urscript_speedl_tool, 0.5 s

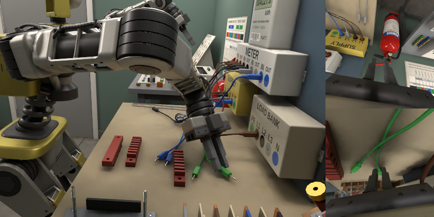R 150 310 515, 33 77 -55, 86 0 51, 12. L 130 68 1096, 64 77 -2, 4 0 100, 21. Base. Camera 334, 1 32 95, 100 -4 0

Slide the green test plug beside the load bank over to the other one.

speedl(in_tool([0.020, -0.042, -0.001, 0.22, -0.01, 0.25]), a=5) # right
rq_move(254) # right
speedl(in_tool([0.000, 0.000, 0.000, 0.00, 0.00, 0.00]), a=5) # left
rq_move(207) # left
set_base([0.000, 0.000, 0.000])
